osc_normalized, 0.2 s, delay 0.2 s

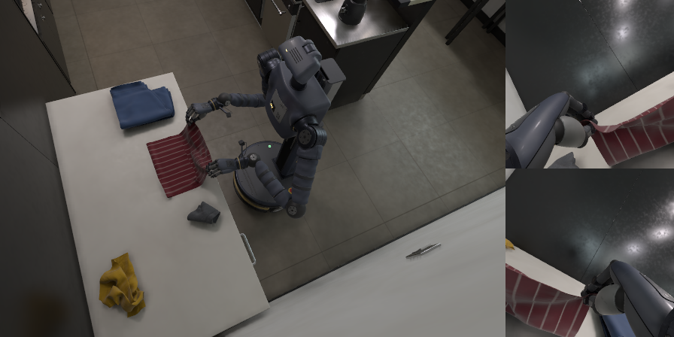R 506 -176 907, 74 19 -65, 66 1 75, 0, tips 12 43 124, 22 49 125, 4 51 127, -13 47 122, -28 49 110. L 503 107 906, 74 -17 -65, -66 0 -75, 0, tips 18 -48 121, 22 -55 125, 7 -49 125, -12 -47 122, -27 -50 109. Base. Camera 682 687 2252, -26 -34 -90, -91 39 11

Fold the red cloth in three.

[0.154, -0.001, 0.021, -0.012, 0.212, -0.002, 1.00, 0.000, 0.000, 0.000, 0.000, 0.000, 0.000, 0.000, 0.000, 0.000, 0.000, 0.000, 0.000, 0.000, 0.000, 0.000, 0.154, 0.006, 0.020, -0.001, 0.212, -0.002, 1.00, 0.000, 0.000, 0.000, 0.000, 0.000, 0.000, 0.000, 0.000, 0.000, 0.000, 0.000, 0.000, 0.000, 0.000, 0.000, 0.000, 0.000, 0.000]
